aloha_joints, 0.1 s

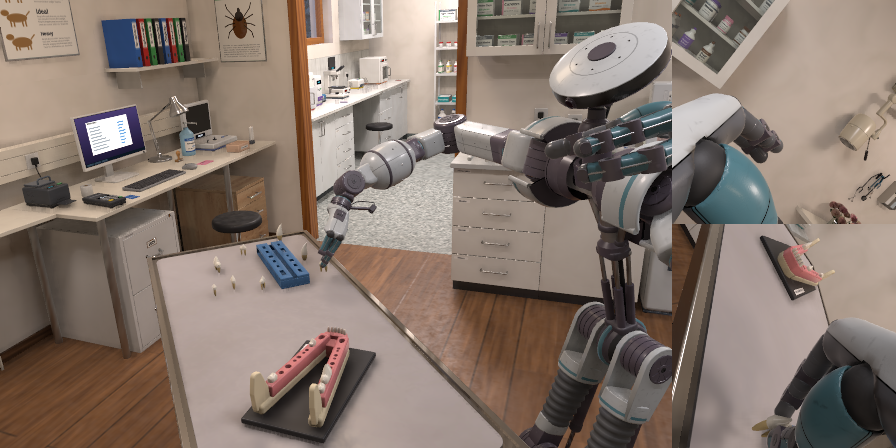R joints 115 87 -117 109 119 -33 -77, 610 -452 63, 44 -3 -90, 32 94 12, 0, tips 22 44 153, 24 72 154, 9 54 85. L joints 47 57 32 123 45 -85 90, 548 583 599, 91 -35 -22, -39 -91 -17, 119, tips 21 14 152, 30 -130 154, 6 -130 154. Torso joints 545. Base. Camera 939 1098 740, -22 -92 -33, -97 25 -5
[0.815, 0.999, 0.555, 2.143, 0.781, -1.489, 1.566, 1.00, 0.021, 0.014, 0.152, 0.030, -0.130, 0.154, 0.006, -0.130, 0.154, 2.004, 1.522, -2.035, 1.899, 2.069, -0.578, -1.340, 0.00, 0.022, 0.044, 0.153, 0.024, 0.072, 0.154, 0.009, 0.054, 0.085, 0.545, 0.000, 0.000, 0.000]

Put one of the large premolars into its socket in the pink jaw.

[0.815, 0.999, 0.554, 2.143, 0.781, -1.489, 1.566, 1.00, 0.021, 0.013, 0.152, 0.030, -0.130, 0.154, 0.006, -0.130, 0.154, 2.014, 1.528, -2.015, 1.905, 2.056, -0.604, -1.315, 0.00, 0.023, 0.053, 0.150, 0.026, 0.063, 0.151, 0.009, 0.054, 0.082, 0.545, 0.000, 0.000, 0.000]
